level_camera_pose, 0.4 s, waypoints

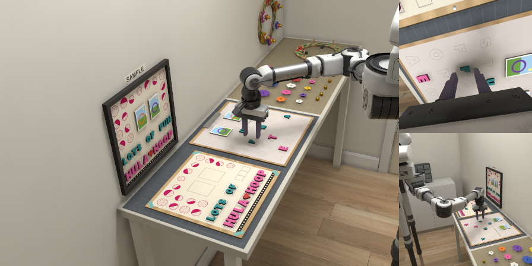R 126 890 1356, 0 100 1, -88 0 47, 38. Base. Camera 929, -4 54 84, 100 7 0
R532723589500600501412500547038 B500500500

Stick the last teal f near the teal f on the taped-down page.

R531728589
